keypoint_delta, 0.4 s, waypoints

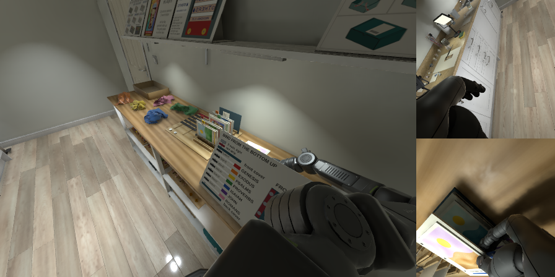R 274 549 504, -78 7 62, 4 100 -6, 0, tips 15 39 124, 23 54 126, 7 54 125, -10 43 56, -22 42 51. L -475 276 -137, 0 100 0, 96 0 -29, 96, tips 15 12 123, 21 -106 124, 4 -106 125, -13 -107 122, -28 -104 102. Base. Head -43 39. Camera 620, 0 62 78, 100 0 0

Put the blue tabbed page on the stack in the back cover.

R496504504500500500500500500t501518492i499489495m499492496r501499500l501499500 L500500500499500500500500502 B499500500 E501500
